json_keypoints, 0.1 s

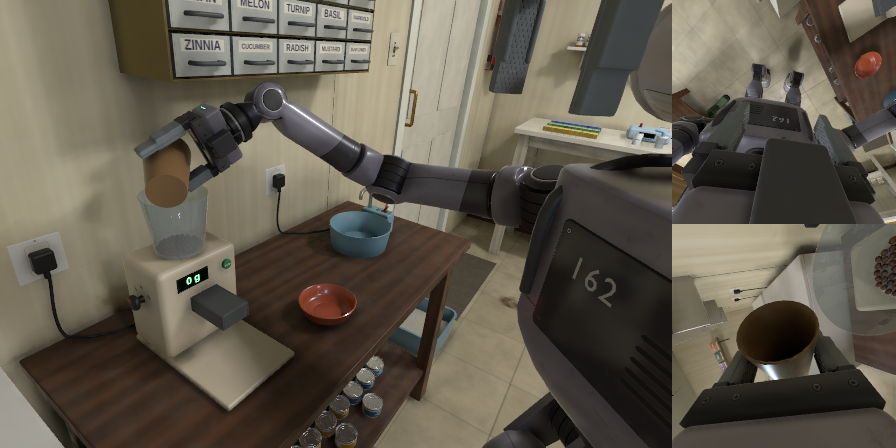R 648 -360 1077, 77 45 -45, -37 -26 -89, 71. L 277 -33 1258, 0 0 -100, 0 -100 0, 94. Camera 490 253 1282, -18 -89 -43, -98 16 7
{"right": {"points": [555.1, -414.7, 1131.0, 664.4, -348.8, 1117.7, 630.6, -372.2, 1036.3]}, "left": {"points": [277.4, -33.1, 1377.9, 277.4, -90.2, 1258.0, 277.5, 23.8, 1257.8]}}

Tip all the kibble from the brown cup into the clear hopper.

{"right": {"points": [556.5, -424.6, 1126.8, 664.3, -358.9, 1116.0, 632.6, -369.5, 1041.8]}, "left": {"points": [277.3, -33.1, 1377.9, 277.3, -90.2, 1257.9, 277.4, 23.8, 1257.8]}}
